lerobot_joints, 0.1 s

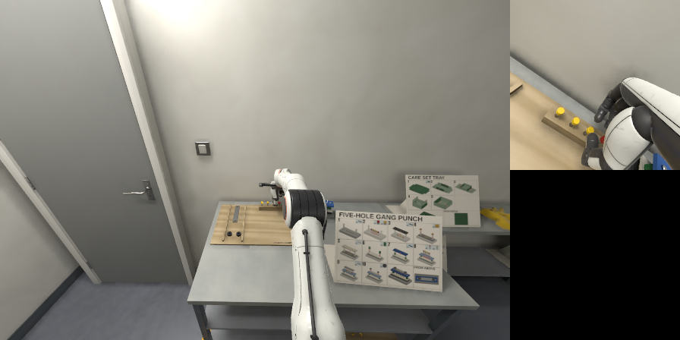R joints 18 47 67 -7 34 -11, 840 -228 70, 0 0 -100, 96 -29 0, 12, tips 24 43 155, 25 90 157, 9 61 106, -14 57 94, -30 56 84. Torso joints 510. Base. Camera 31 130 756, 85 -24 -46, -27 -96 0
{"j1.pos": 18.0, "j2.pos": 47.2, "j3.pos": 66.5, "j4.pos": -7.3, "j5.pos": 33.9, "j6.pos": -11.0, "grip.pos": 9, "thumb_x.pos": 24.5, "thumb_y.pos": 42.9, "thumb_z.pos": 154.7, "index_x.pos": 24.6, "index_y.pos": 90.3, "index_z.pos": 156.8, "middle_x.pos": 9.3, "middle_y.pos": 61.4, "middle_z.pos": 105.6, "ring_x.pos": -14.2, "ring_y.pos": 57.4, "ring_z.pos": 93.8, "little_x.pos": -30.2, "little_y.pos": 55.5, "little_z.pos": 84.5, "t1.pos": 510.2, "forward.pos": 0.0, "left.pos": 0.0, "turn_left.pos": 0.0}

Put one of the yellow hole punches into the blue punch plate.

{"j1.pos": 18.0, "j2.pos": 47.7, "j3.pos": 67.0, "j4.pos": -6.8, "j5.pos": 32.6, "j6.pos": -10.8, "grip.pos": 9, "thumb_x.pos": 24.5, "thumb_y.pos": 43.2, "thumb_z.pos": 154.7, "index_x.pos": 24.5, "index_y.pos": 89.7, "index_z.pos": 156.7, "middle_x.pos": 9.2, "middle_y.pos": 61.6, "middle_z.pos": 105.9, "ring_x.pos": -14.3, "ring_y.pos": 57.5, "ring_z.pos": 93.6, "little_x.pos": -29.7, "little_y.pos": 55.5, "little_z.pos": 84.5, "t1.pos": 510.2, "forward.pos": 0.1, "left.pos": -0.1, "turn_left.pos": 0.0}
